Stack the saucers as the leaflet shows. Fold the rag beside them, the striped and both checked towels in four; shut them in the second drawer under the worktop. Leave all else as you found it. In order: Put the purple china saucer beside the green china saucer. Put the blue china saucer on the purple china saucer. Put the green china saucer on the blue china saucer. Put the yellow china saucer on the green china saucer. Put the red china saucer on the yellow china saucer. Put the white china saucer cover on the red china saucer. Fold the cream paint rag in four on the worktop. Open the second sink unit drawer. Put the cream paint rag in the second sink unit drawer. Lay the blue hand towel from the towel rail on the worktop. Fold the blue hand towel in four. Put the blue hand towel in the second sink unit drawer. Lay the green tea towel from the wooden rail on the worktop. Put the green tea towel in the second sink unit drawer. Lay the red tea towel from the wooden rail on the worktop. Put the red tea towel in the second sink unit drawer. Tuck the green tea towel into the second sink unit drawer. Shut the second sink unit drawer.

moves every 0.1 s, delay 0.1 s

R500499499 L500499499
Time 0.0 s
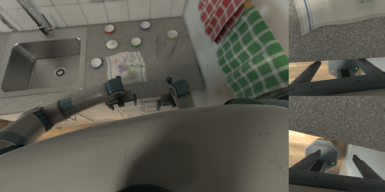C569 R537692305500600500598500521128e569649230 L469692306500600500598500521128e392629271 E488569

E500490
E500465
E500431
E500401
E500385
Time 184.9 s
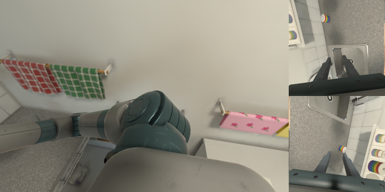C542 R348615285434575512427433513048e432616331 L337615225434575512573567487047e385563132 E420542

hold
R501499500
B500502493
B501506482
B503510469
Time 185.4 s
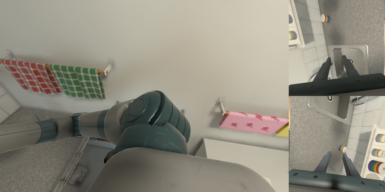C542 R348615285434575512426433513048e433616332 L337615225434575512573567487047e384563133 E420542

B504513457
B505516446
B505519438
B506521431
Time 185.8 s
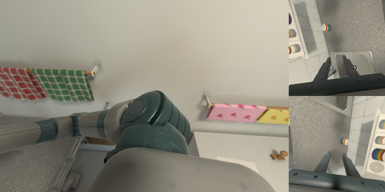C542 R348615285434575512426433513048e434616332 L337615225434575512573567487047e383563135 E420542

B506523426
B507523423
B507523423
B507522426
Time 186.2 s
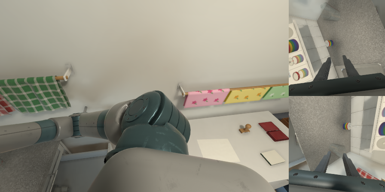C542 R348615285434575512427433513048e434616333 L337615225434575512573567487047e382563135 E420542

B506521431
B505519438
B504516446
B504513457
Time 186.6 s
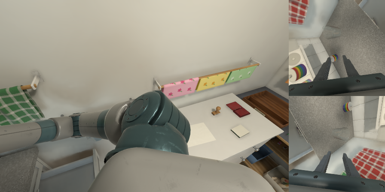C542 R348615285434575512426433513048e434616332 L338615225434575511574567487047e384563134 E420542

B503510469
B501506482
hold
hold
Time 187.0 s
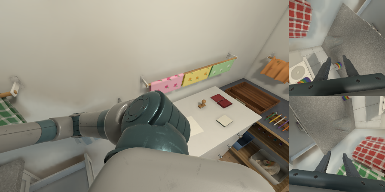C542 R348615285434575512426433513048e433616331 L338615225434575511573567487047e386563133 E420542

hold
hold
hold
hold
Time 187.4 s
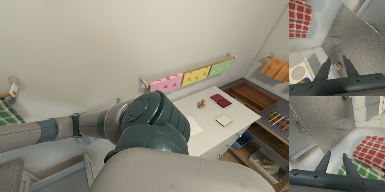C542 R348615285434575512427433513048e432616331 L337615225434575512573567487047e385563132 E420542

B498503493
B493508479
B488515462
B484521448
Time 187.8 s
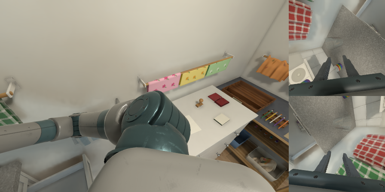C542 R349615285435575512426434513048e436616331 L338615225435575512574566487047e386563133 E420542

B481525438
B480526434
B481526435
B482524440
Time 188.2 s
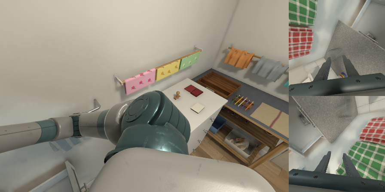C542 R348614285434574512427433513048e435616332 L337614225434574512573567487047e384563134 E420542

B485519450
B490513465
B495507482
B497503490
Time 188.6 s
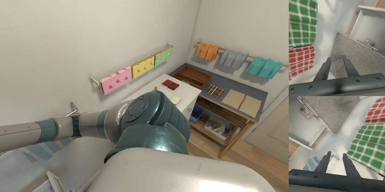C542 R348615285434574512427433513048e432616332 L337615225434574512573567487047e384563133 E420542

B496502485
B492503471
B488506457
B484508446
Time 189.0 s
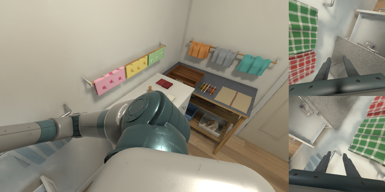C542 R349615285435575512426434513048e436616333 L338615225435575512574566487047e386563134 E420542

B482510437
B481511430
B480511426
B480511426
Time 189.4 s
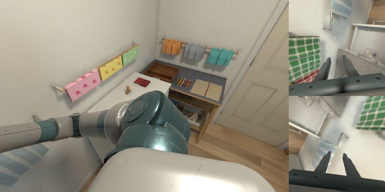C542 R348615285434575512427433513048e436616333 L337614225434574512573567487047e384563135 E420542

B480511429
B482510434
B484508442
B487507453
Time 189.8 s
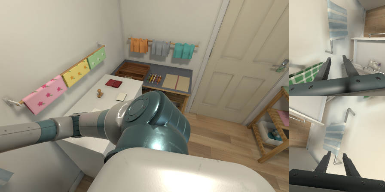C542 R348615285434575512427433513048e435616332 L337615225434575511573567487047e384563134 E420542

B490505466
B495503480
hold
hold
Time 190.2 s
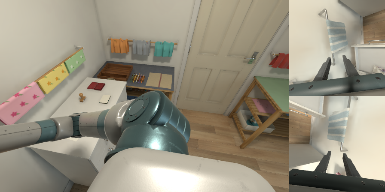C542 R348615285434574511427433513048e431616331 L337615225434574511573567487047e385563132 E420542

hold
hold
hold
hold
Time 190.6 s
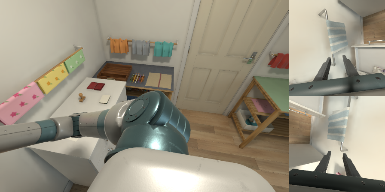C542 R348615285434575512426433513048e432616331 L338615225434575512573567487047e386563132 E420542

hold
hold
hold
E510500
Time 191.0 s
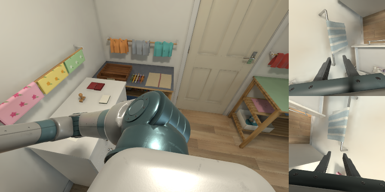C542 R348615285434575512426433513048e432616331 L337615225434575512573567487047e385563132 E420542

E531500
E561500
E592500
E619500
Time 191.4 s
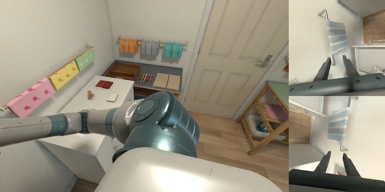C542 R359615308437575522429433524048e449616341 L339615250437575522571567476047e372563151 E429542

E641500
E655500
E662500
E659500
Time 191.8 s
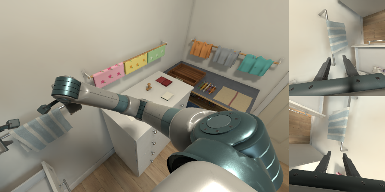C542 R429615373460575554455433560048e522616349 L380615337460575554544567440047e352563237 E463542

E648500
E628500
E602500
E570500
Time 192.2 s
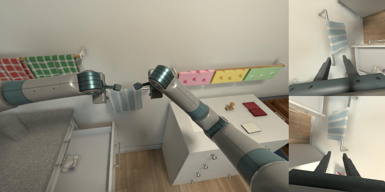C542 R528615387499575567499433575048e589616313 L467615386499575567501567425047e385563322 E499542

hold
hold
hold
hold
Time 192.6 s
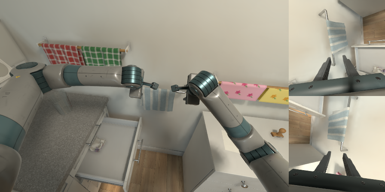C542 R557615379511575566512433574048e603616295 L496615389511575566487567427047e404563341 E510542

hold
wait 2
R498503507497500501500 L501503506497500500500
R496508516494500501497 L503507515494500501497
R493513527490500502500 L504513525490500502500
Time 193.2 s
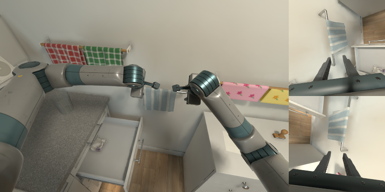C542 R557616381511577563513436575044e602616297 L497616391511576564487565425044e405563342 E510542

R491517535488500502500 L506517533488500502500
R490519540487500503500 L506519537486500502500
R490520541486500503500 L507520538486500502500
R489519540486500503500 L506519537486500502500
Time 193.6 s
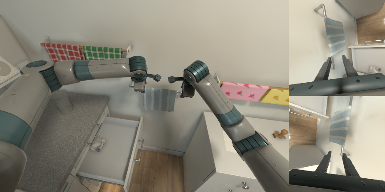C542 R554622393509586551514448584045e595610304 L499622403509586551485552416044e412563343 E510542

R489518539486500503497 L507518536486500502500
R490517536487500503500 L506517534487500502500
R492515533489501502500 L505515530488500502500
R493512527491501502500 L504512524491500502500
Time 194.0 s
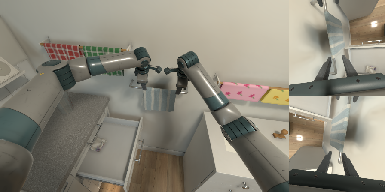C542 R550629406506593536516463592042e584600313 L501629415506593536484537408044e424564346 E510542

R495508520494500501500 L504509518493500501500
R497504511496500501500 L502505510
hold
R500499500500500500500
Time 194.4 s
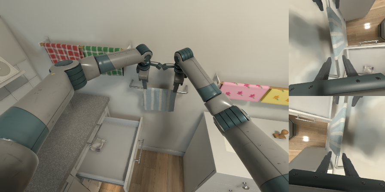C542 R549631411505595530517470594042e578594317 L502631420505595530484531406044e431565346 E510542

hold
hold
L501499499
hold
hold
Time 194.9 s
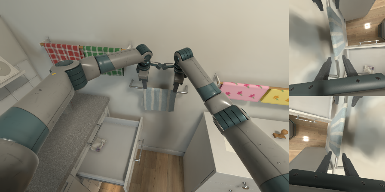C542 R549631412505595530517469594042e578594317 L502631420505595531484531406044e431565346 E510542

R501499499
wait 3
R501503501 L500503500
R501507503 L501507502
R501512505500499500500 L501513504
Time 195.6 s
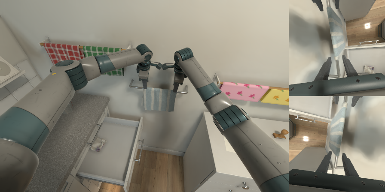C542 R549632412505595530517469594042e578594317 L502632420505595531484531406044e431565346 E510542

R501515507 L502516506
R501518508 L502519507500499501500
R501519508501499500500 L502519507e517508499
R501519507 L502520506
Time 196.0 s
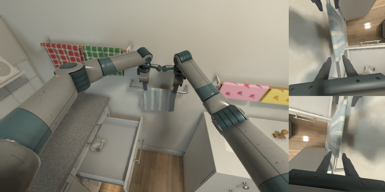C542 R549637415505595530516469594042e576594317 L503637423505595530484531406044e435568346 E510542

R502519506 L501519505
R501516504 L501516503
R501512502 L501511502
L501506501
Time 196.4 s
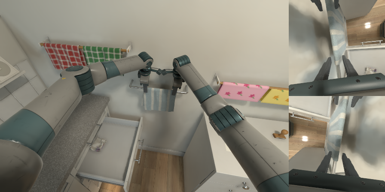C542 R550644418505595531515469594042e574595317 L503644425504595530484531406044e438571346 E510542

R500502499
hold
hold
hold
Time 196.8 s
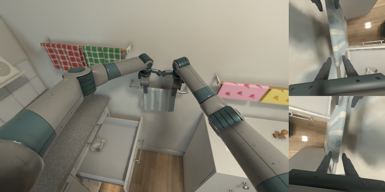C542 R550645418505595531515469594042e574596317 L503645425504595530484531406044e438571346 E510542

hold
R500499498500500500496 L500499498500500500496
hold
R501499498500500500496 L500498498500500500496
hold
R501498498500500500496 L500498498500500500496
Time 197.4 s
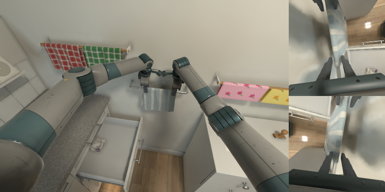C542 R550645418505595531515469594033e574596317 L503645425504595530484531406036e438571346 E510542

R500498498
R500498498500500500496 L500499498500500500496
hold
R500499498500500500496 L500499498500500500496
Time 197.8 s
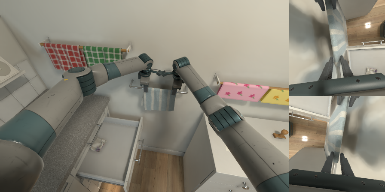C542 R550645418505595531515469594025e574596317 L503645425504595530484531406028e438571346 E510542

hold
R500499499500500500496 L500499498500500500496
hold
R500498500501500500496 L500499498500500500496
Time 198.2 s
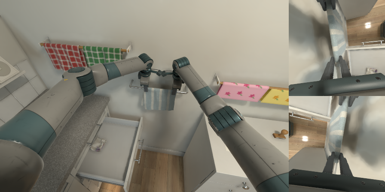C542 R550645418505595530515469594019e574596317 L503645425505595530484531406020e438571346 E510542

hold
R500498500501500500496 L500499497500500500496
hold
hold
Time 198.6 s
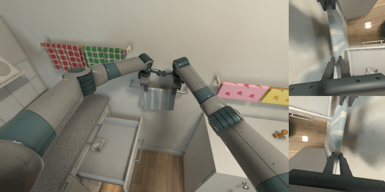C542 R550645418505595530516469594019e574596317 L503645426505595531484531406018e438571346 E510542

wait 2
R500497499
L500498497
R500495499 L500496496500499499500
R500494498 L500495496
R499492498 L499494495
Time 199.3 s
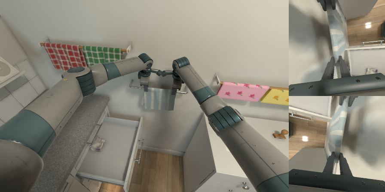C542 R549645417505595530516469594018e574596317 L503645425505595531485531406018e437571346 E510542

R499491497 L499493495
R499490497 L499492495
R500490497 L500492495
R500490497 L500492495
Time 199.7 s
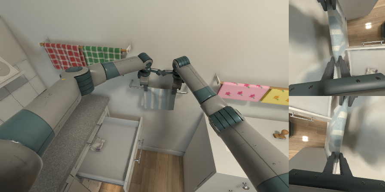C542 R549644417505595530516469594019e575596316 L503643424505595531485531406018e436571345 E510542

R500491497 L500492495
R500492497 L500492495
R500491497 L499493495
R500491497 L499493495
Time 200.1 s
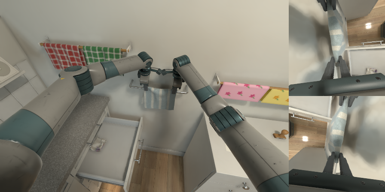C542 R549642416505595530516469594018e575596316 L503642424505595531485531406018e435570346 E510542

R500491497 L499493495499500500506
R501493498500499500496 L499495496499500500506
R501496498500499500496 L500495498500500500506
R501496498500500501497 L500495498500500500506
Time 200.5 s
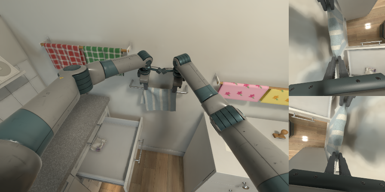C542 R549640416505595531515469594011e576595317 L503640424505595530485531406010e435569346 E510542

R500495497500500500497 L500494497500500500506
R500494496 L500494496500500500506
R499493496500500500497 L500494496500500500506
R500494497 L500494497500500500506
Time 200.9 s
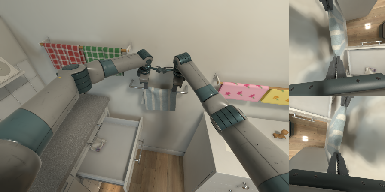C542 R549638416505595531515469594003e576595317 L503639423505595530485531406003e434568346 E510542

R500495497 L500495497500500500506
L500496498500500500506
R500497498 L500497498
R500497498500500500506 L500497498
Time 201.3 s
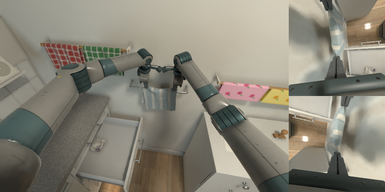C542 R549637415505595531515469594003e576595317 L503638423505595530485531406002e434568346 E510542

hold
hold
hold
hold
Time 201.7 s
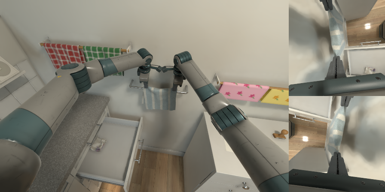C542 R549637415505595531515469594003e576594317 L503637423505595530485531406002e434568346 E510542

hold
hold
hold
hold
R500499497
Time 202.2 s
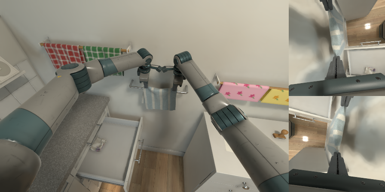C542 R549637415505595531515469594003e576594317 L503637423505595530485531406002e434568346 E510542

hold
hold
hold
R500490497502500500490 L500490497502500500490
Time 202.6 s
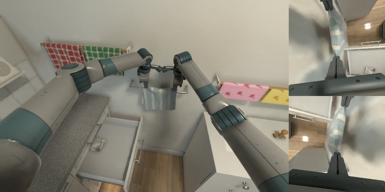C542 R549637415505595531515469594003e576595317 L503637423505595530485531406002e434568346 E510542

R500481496503500499500 L500481497503500500500
R500470495505500499500 L499470496505500500500
R500463495506500499500 L499463495506500499500e491482502
R500459494507500499500 L499458494507500499500
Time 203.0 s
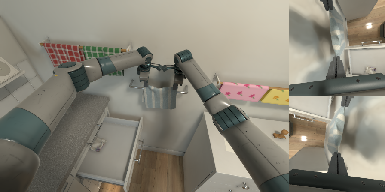C542 R549631414505594534515465593003e579594317 L503631422506594534485534407002e430564346 E510542

R501457494507500499500 L499457493507500499500
R500458492508500499500 L499457492508500499500
R500458491509500498500 L499458491508500499500
R499459489509500498500 L499457489509500499500
